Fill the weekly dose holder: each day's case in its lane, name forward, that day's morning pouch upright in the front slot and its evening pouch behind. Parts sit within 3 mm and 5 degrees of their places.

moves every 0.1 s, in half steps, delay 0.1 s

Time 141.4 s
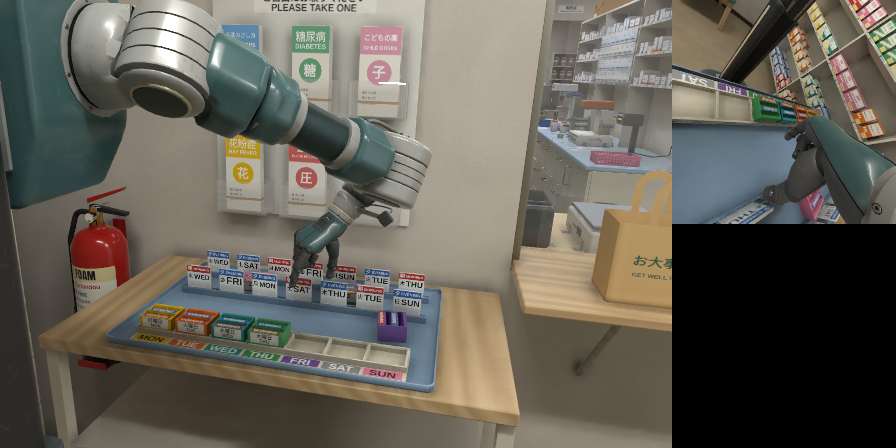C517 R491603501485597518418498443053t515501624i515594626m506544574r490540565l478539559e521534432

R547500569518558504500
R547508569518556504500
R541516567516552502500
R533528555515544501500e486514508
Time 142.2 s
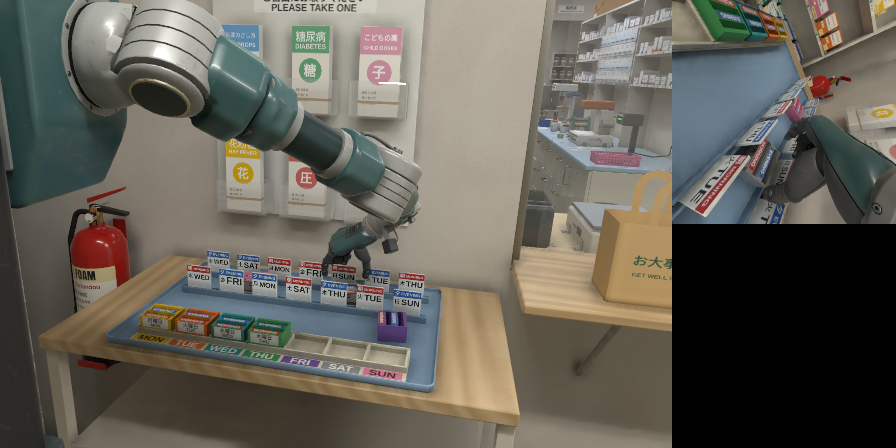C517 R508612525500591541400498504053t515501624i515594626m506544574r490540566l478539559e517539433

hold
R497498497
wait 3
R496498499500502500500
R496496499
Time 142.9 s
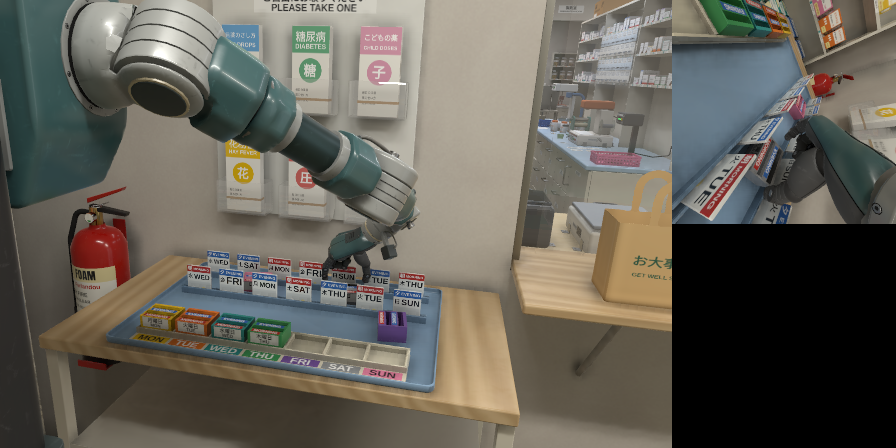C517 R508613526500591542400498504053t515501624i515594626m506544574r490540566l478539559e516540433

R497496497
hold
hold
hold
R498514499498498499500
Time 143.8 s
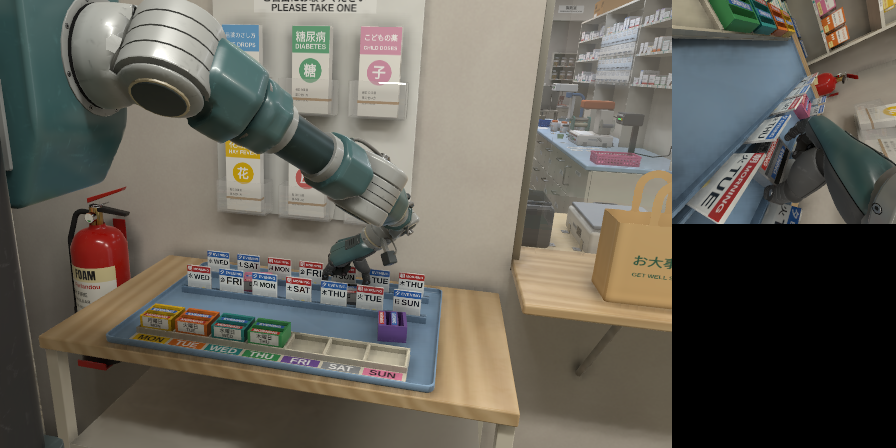C517 R508619526500592540400499503050t515502624i515592626m506544574r490540566l478539559e512542437

R497502497
hold
hold
R497470497t500498500i500501500
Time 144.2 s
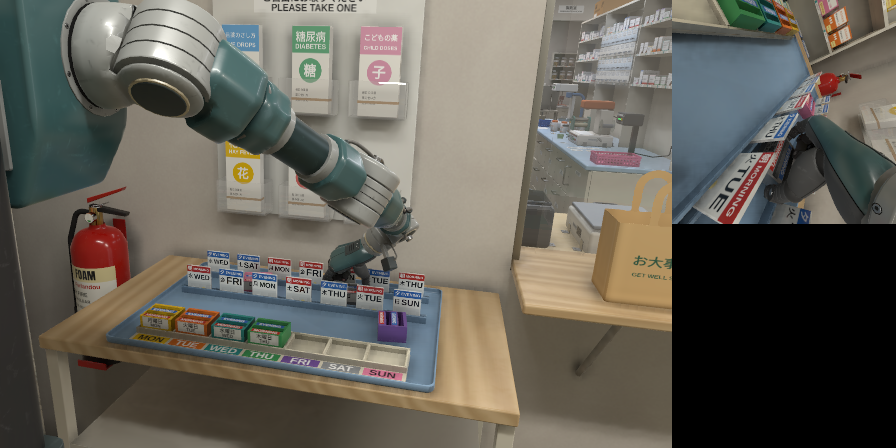C517 R508621526500592540400499502051t515502624i515592626m506544574r490540566l478539559e510542439

R495448496503502499500
R498458495
R498486495500500500500
hold
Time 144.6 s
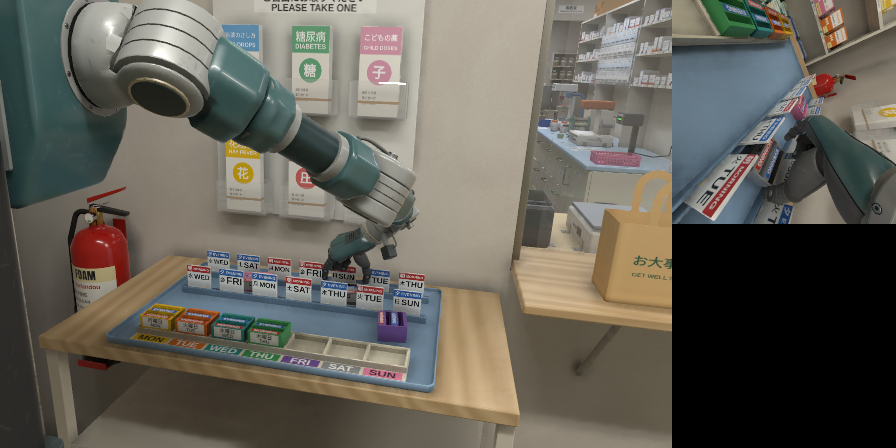C517 R508614525501591540400499503053t515500624i515593626m506544574r490540566l478539559e515540434

R496498500
hold
hold
hold
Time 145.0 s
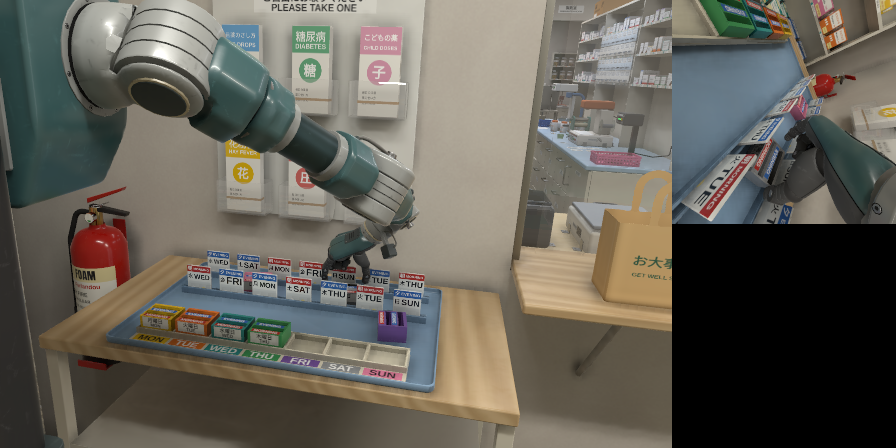C517 R508614525500592540400499503053t515500624i515593626m506544574r490540566l478539559e515540434

hold
hold
R499512497
R498526499500498500500t500501500i500499500
R496532499t500505500i500496500
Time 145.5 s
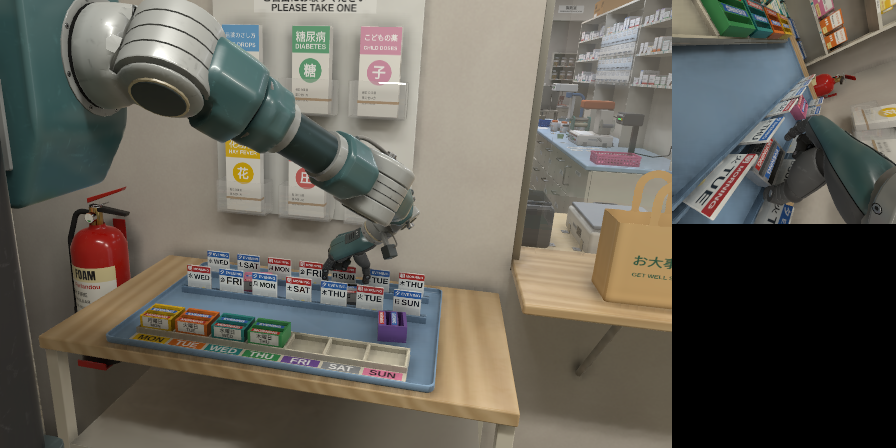C517 R508616525500592540400499503053t515500624i515593626m506544574r490540566l478539559e513542436

R496526499t500501500i500499500
R497514497i500501500
hold
R497498497
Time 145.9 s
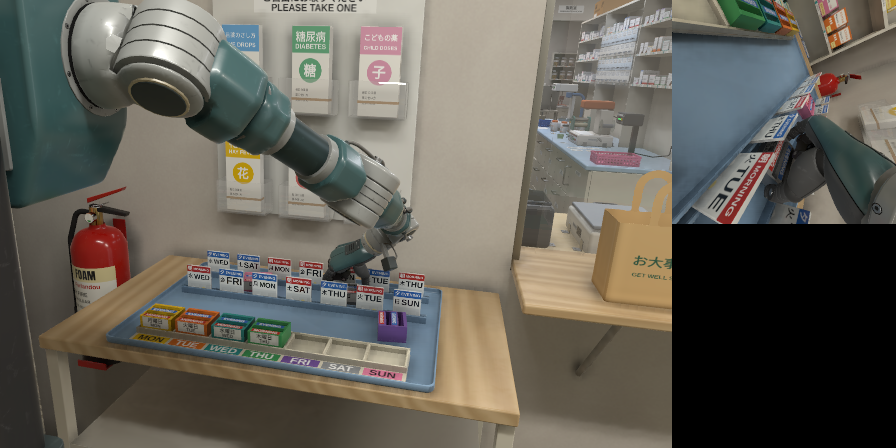C517 R508621526500592540400499502051t515502624i515592626m506544574r490540566l478539559e510543438

hold
hold
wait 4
R495470496t500499500i500501500
R495448496e533478480
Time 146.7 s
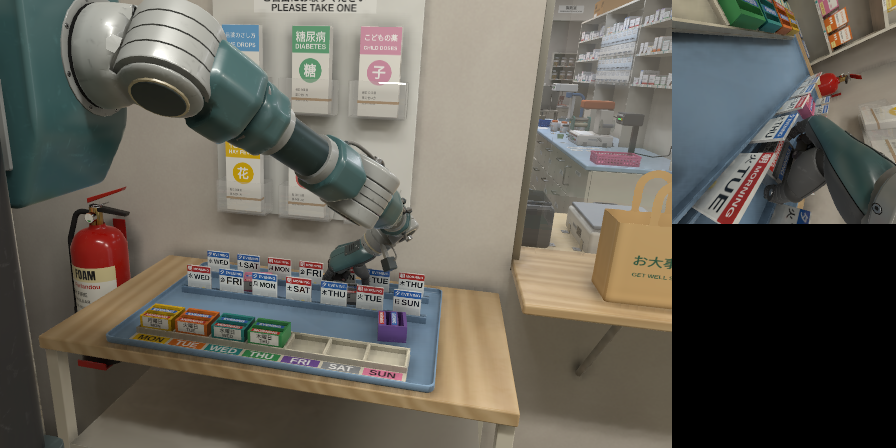C517 R508621526500592540400499502051t515502624i515592626m506544574r490540566l478539559e510543438

R498458495t500499500e524480488
Re504494501
hold
hold
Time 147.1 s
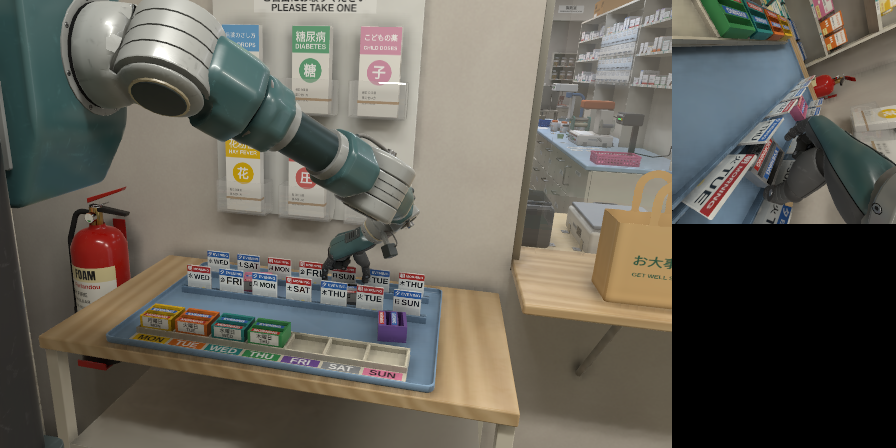C517 R508614525500592540400499502053t515501624i515593626m506544574r490540566l478539559e515540435

hold
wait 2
R499498497
hold
hold
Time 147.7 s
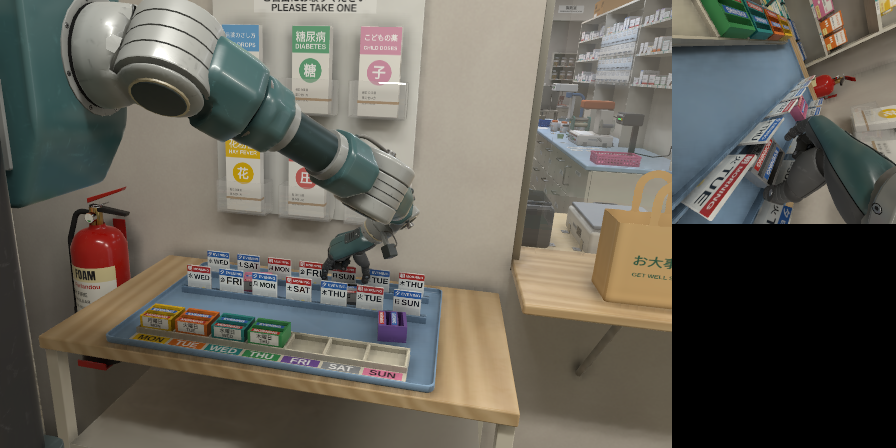C517 R508614525500592540400499502053t515501624i515593626m506544574r490540566l478539559e515540435

hold
R499512497
R498528499t500501500i500499500
R496532499t500505500i500496500
R496526499t500501500i500499500
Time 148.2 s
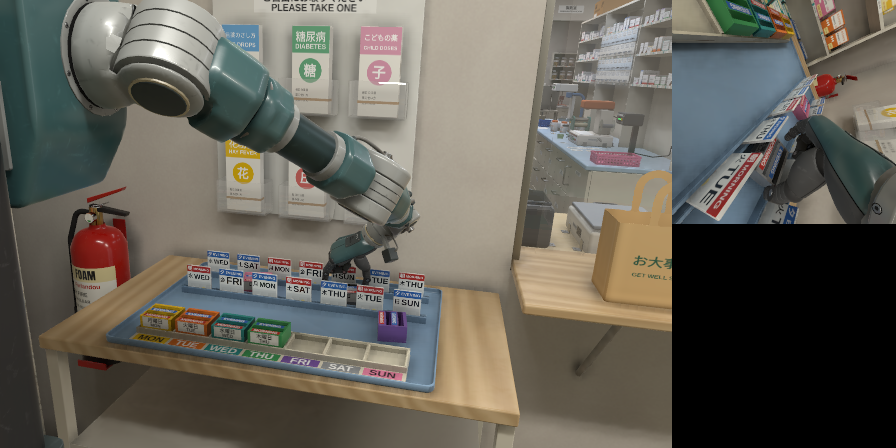C517 R508618526500592540400499502052t515501624i515592626m506544574r490540566l478539559e511542438

R497514497
hold
hold
hold
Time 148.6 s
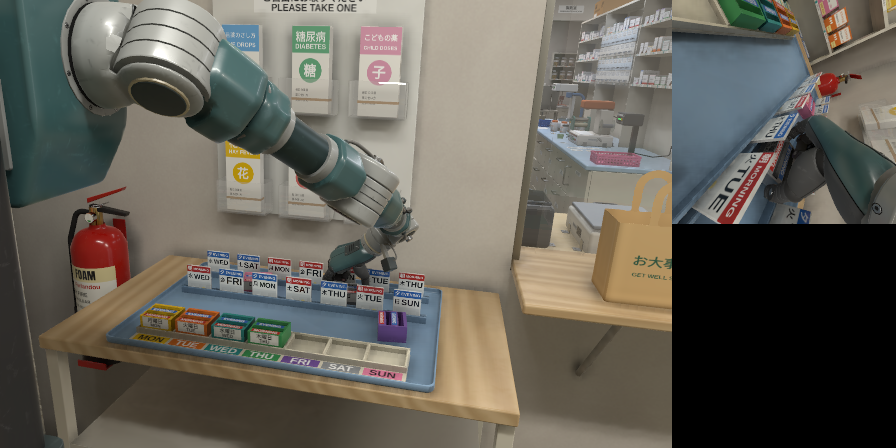C517 R508621526500592540400499502050t515502624i515591626m506544574r490540566l478539559e510543439

R497470497t500498500i500502500
R495448496
R498458495502500501500
R498484495
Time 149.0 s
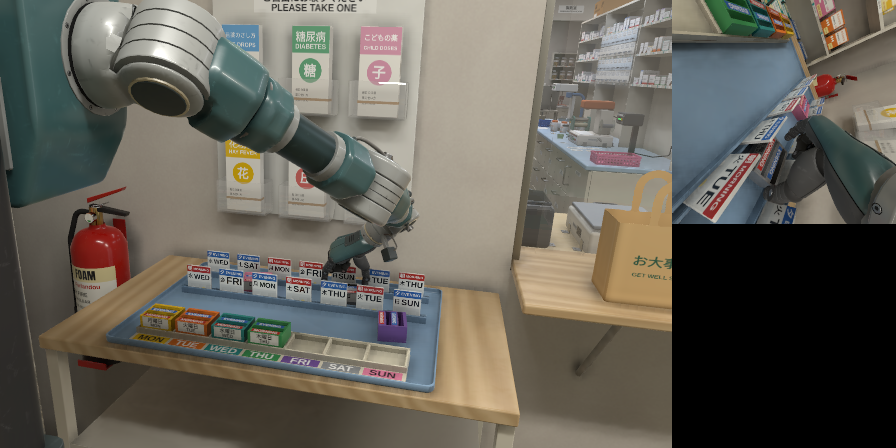C517 R508614525500591540400499502053t515500625i514593626m506544574r490540566l478539559e514541435

hold
hold
hold
R498512499498500499500
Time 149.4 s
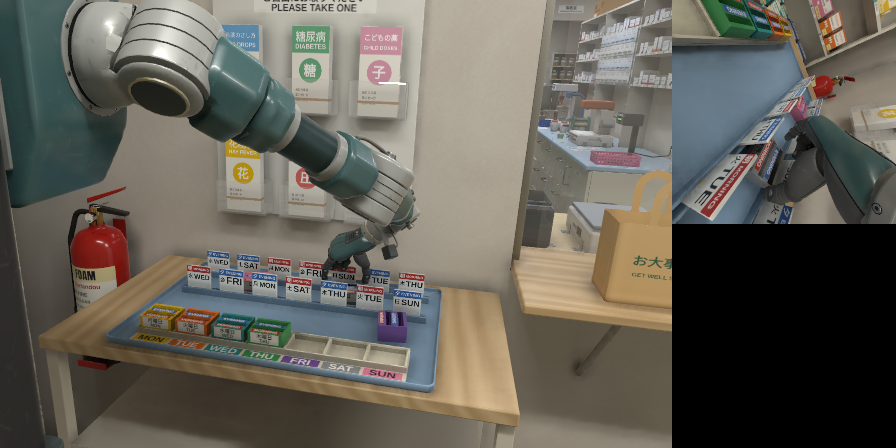C517 R508614525499591541400498502053t515500624i514593626m506544574r490540566l478539559e515540434

R498526499t500501500i500499500
R496532500t500504500i500497500
R498526499t500501500i501500500
R497514497t500505500i500496500
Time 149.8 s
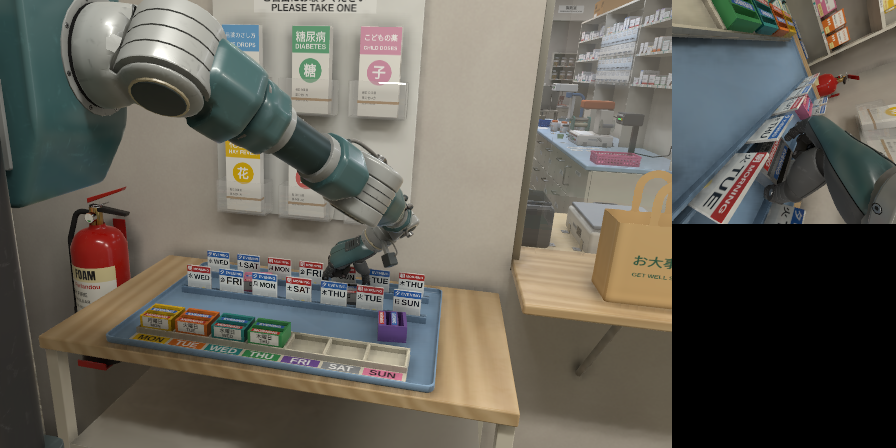C517 R508620526499592540400498502050t515502625i515591626m506544574r490540566l478539559e511542438

Rt500499500i500501500
hold
hold
R497470497501502498500t500498500i500502500
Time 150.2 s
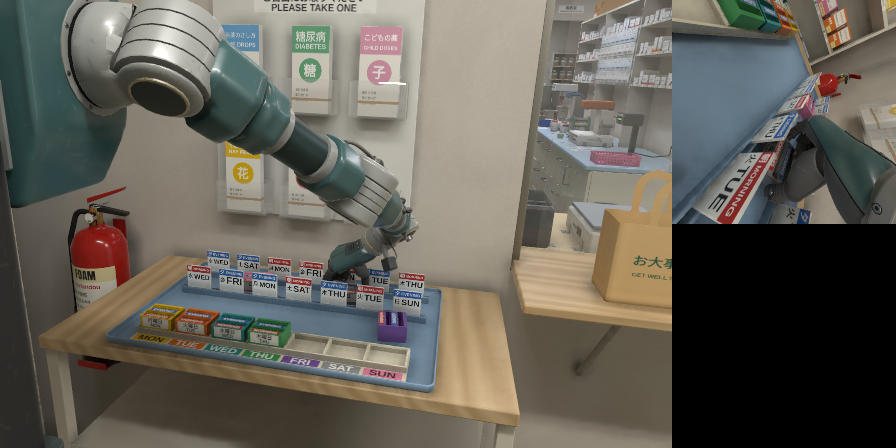C517 R508621526499592540400499502051t515502625i515592626m506544574r490540566l478539559e509543439

R497448497t500498500e540480474
R498458493e529480485
hold
hold
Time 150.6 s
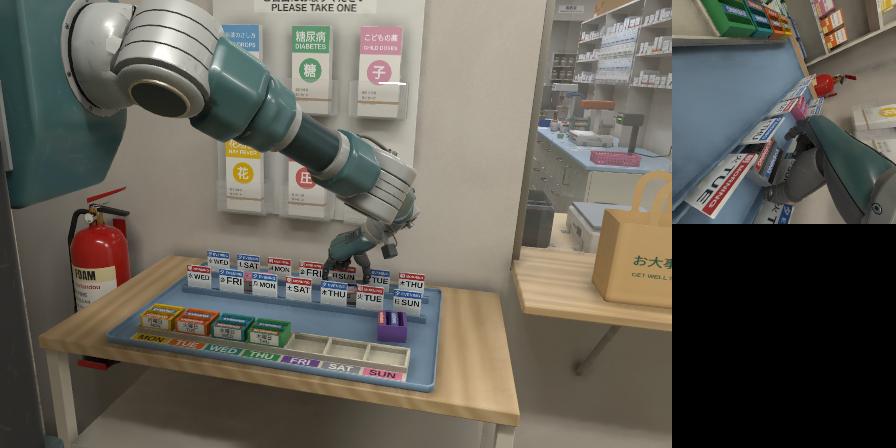C517 R508614525501592540400499503053t515500625i515594626m506544574r490540566l478539559e515540434

hold
hold
hold
R499512497
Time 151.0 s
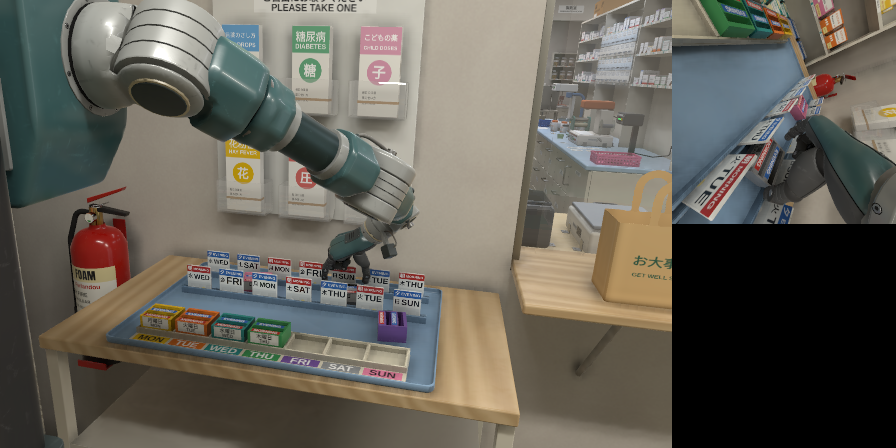C517 R508614525500592540400499503053t515500625i515594626m506544574r490540566l478539559e515540435

R498528499502498501500t500501500i500499500
R496532499t500503500i500498500
R496526499500500500500t501509501i501492501m500500498r500500498l501500498
R499514497t500501500i501500500m500499500r500500501l501500500
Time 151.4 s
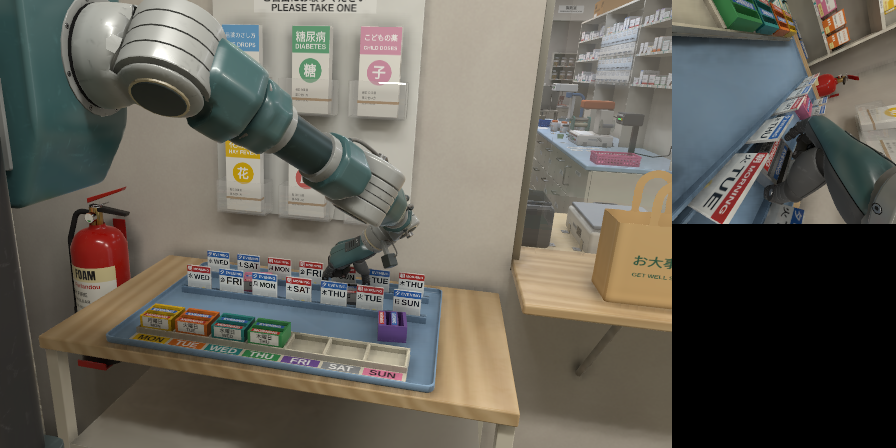C517 R508619526500591541400499502050t515502625i515592626m506544574r490540566l478539559e512542437

Rt500506500i500494500m500500499r500500499l500500499
Rt500496499i500503499m500500501r500500501l500500501
hold
Ri500504500
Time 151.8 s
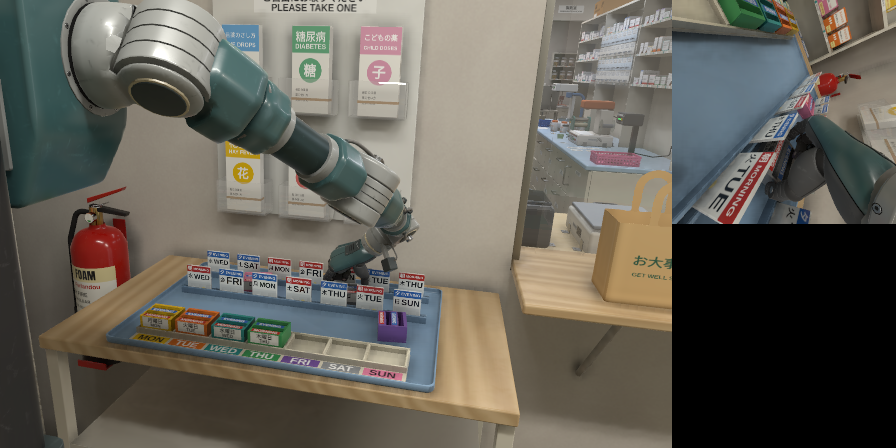C517 R508621526500591541400498502047t515505625i515589626m506543574r490540565l479539559e510542439

R497484497t500497500i500503500
R495458496
R496452494
R496472494
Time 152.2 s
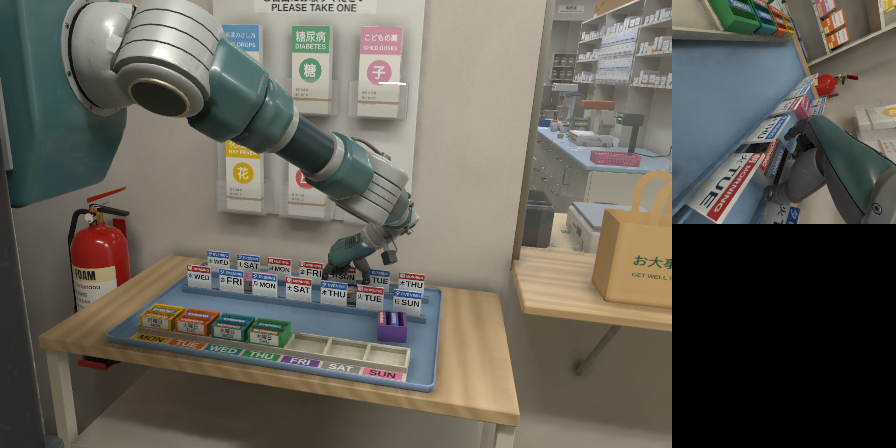C517 R508615525500591541400499502053t515501624i515593626m506543574r490540566l479539559e514540435

hold
hold
hold
hold
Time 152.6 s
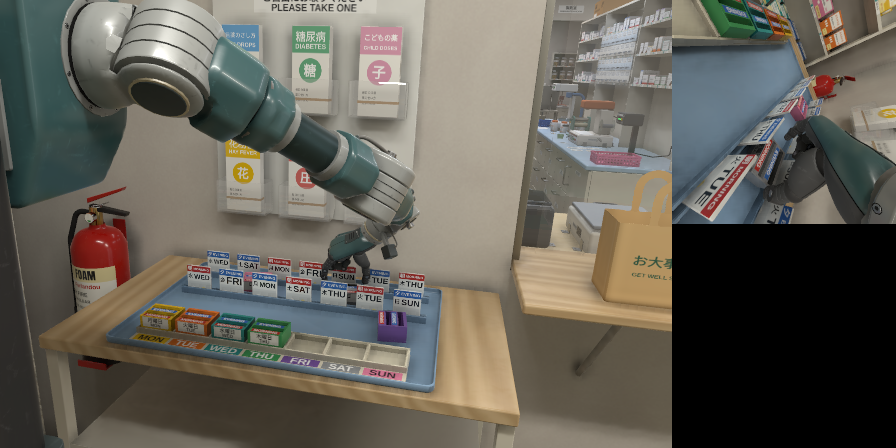C517 R508614525500591540400499502053t515500624i515593626m506543574r490540566l479539559e515540434

R499512497
R501526498498500499500t500501500
R500532500t500506500i500495500m500500499
R497526501t500501500i500499500m500500501
